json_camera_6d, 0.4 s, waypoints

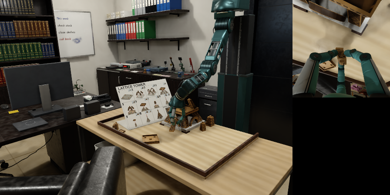R 170 146 1333, -11 97 22, 55 24 -80, 21, tips 0 -19 153, 15 9 152, -17 10 152. Base. Camera 594, -4 -96 -26
{"arm": {"position": [0.170, 0.146, 1.333], "rotation": [0.830, -0.030, 0.557, 0.546, 0.241, -0.802], "gripper": 0.021, "thumb": [0.000, -0.019, 0.153], "index": [0.015, 0.009, 0.152], "middle": [-0.017, 0.010, 0.152]}, "base": [0.000, 0.000, 0.000]}

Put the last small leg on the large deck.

{"arm": {"position": [0.169, 0.139, 1.332], "rotation": [0.830, -0.030, 0.557, 0.547, 0.241, -0.802], "gripper": 0.006, "thumb": [0.000, -0.003, 0.146], "index": [-0.001, -0.001, 0.143], "middle": [0.000, -0.002, 0.142]}, "base": [0.000, 0.000, 0.000]}
